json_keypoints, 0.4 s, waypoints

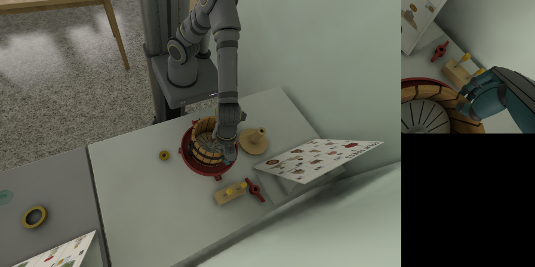R 490 -2 202, -27 2 -96, 96 -3 -27, 7, tips 13 27 104, 21 47 106, 5 48 105. Base. Camera 656 -251 832, -39 28 -88, 40 91 11
{"arm": {"points": [521.9, -4.8, 317.8, 476.6, -2.0, 205.9, 502.9, -2.7, 198.6], "thumb": [13.0, 27.4, 104.1], "index": [20.9, 46.9, 105.7], "middle": [4.7, 47.5, 105.0]}, "base": [0.0, 0.0, 0.000]}

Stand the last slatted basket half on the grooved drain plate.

{"arm": {"points": [520.9, -5.5, 317.0, 472.7, -2.6, 205.9, 505.5, -3.6, 196.8], "thumb": [13.1, 23.7, 104.5], "index": [21.3, 51.0, 105.9], "middle": [4.8, 51.4, 105.2]}, "base": [0.2, -0.2, 0.000]}
